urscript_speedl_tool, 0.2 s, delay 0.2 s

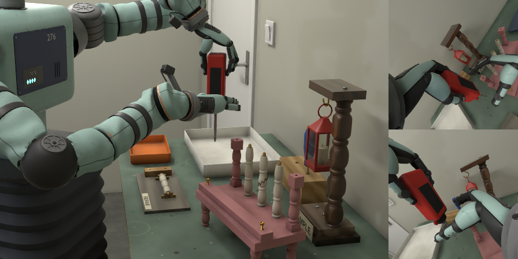R 50 300 1173, 11 29 95, 99 0 -11, 81, tips 13 -9 104, 17 87 105, 3 88 105. L 57 228 1206, 0 100 5, -100 0 5, 37, tips 10 -11 104, 17 -60 105, 4 -61 105. Base. Camera 1415, 0 30 96, 100 0 0

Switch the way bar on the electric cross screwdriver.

speedl(in_tool([0.003, -0.042, 0.055, -0.03, 0.00, 0.01]), a=5) # right
rq_move(0) # right
set_thumb([0.000, 0.000, 0.000]) # right
set_index([0.000, 0.000, 0.000]) # right
set_middle([0.000, 0.000, 0.000]) # right
speedl(in_tool([-0.004, 0.000, 0.000, 0.00, 0.00, 0.00]), a=5) # left
rq_move(188) # left
set_thumb([0.000, 0.000, 0.000]) # left
set_index([0.000, 0.000, 0.000]) # left
set_middle([0.000, 0.000, 0.000]) # left
set_base([0.000, 0.000, 0.00])
